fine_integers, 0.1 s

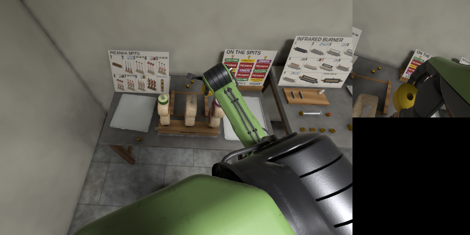R 467 -339 429, 10 -2 -99, 69 -72 8, 49, tips 16 15 125, 24 79 125, 6 79 125, -10 43 56. Base. Camera 108 -29 953, 46 -20 -87, -40 -92 0
46729,-33912,42897,28634,11492,1366,4901,1555,1483,12459,2399,7886,12526,644,7882,12499,-989,4303,5581,0,0,0

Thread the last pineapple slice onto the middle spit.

48965,-30680,42975,28183,13817,193,3407,1681,2290,12402,2289,7475,12465,634,7502,12399,-988,4311,5584,-1,0,3
